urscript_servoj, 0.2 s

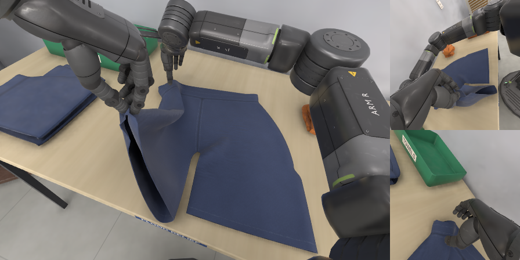R joints 107 37 -95 82 -118 73 -114, 667 -217 76, 0 0 -100, 96 -27 0, 58, tips 14 10 125, 21 84 126, 4 83 125, -12 84 122, -28 87 109. L joints 116 23 -69 102 117 -76 -8, 369 -46 260, 0 0 -100, 9 100 0, 0, tips 17 -45 122, 21 -59 126, 4 -53 124, -12 -49 122, -28 -51 109. Torso joints 173. Base. Head -26 41. Camera 158 -38 448, 55 -33 -77, -43 -90 8
servoj([1.8647, 0.6443, -1.6549, 1.4381, -2.0590, 1.2690, -1.9890]) # right
rq_move(100) # right
set_thumb([0.014, 0.010, 0.125]) # right
set_index([0.021, 0.084, 0.126]) # right
set_middle([0.004, 0.083, 0.125]) # right
set_ring([-0.012, 0.084, 0.122]) # right
set_little([-0.028, 0.087, 0.109]) # right
servoj([2.0264, 0.3967, -1.2031, 1.7866, 2.0430, -1.3220, -0.1408]) # left
rq_move(255) # left
set_thumb([0.017, -0.045, 0.122]) # left
set_index([0.021, -0.059, 0.126]) # left
set_middle([0.004, -0.053, 0.124]) # left
set_ring([-0.012, -0.049, 0.122]) # left
set_little([-0.028, -0.051, 0.109]) # left
set_torso([0.173])
set_base([0.000, 0.000, 0.0000])
set_head([-0.4504, 0.7193])

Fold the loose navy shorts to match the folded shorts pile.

servoj([1.8432, 0.6394, -1.6652, 1.4512, -2.0894, 1.2543, -1.9567]) # right
rq_move(91) # right
set_thumb([0.015, 0.008, 0.125]) # right
set_index([0.021, 0.086, 0.126]) # right
set_middle([0.004, 0.085, 0.125]) # right
set_ring([-0.012, 0.086, 0.122]) # right
set_little([-0.027, 0.088, 0.109]) # right
set_thumb([0.019, -0.068, 0.110]) # left
set_index([0.020, -0.039, 0.118]) # left
set_middle([0.004, -0.047, 0.121]) # left
set_base([0.000, 0.000, 0.0002])
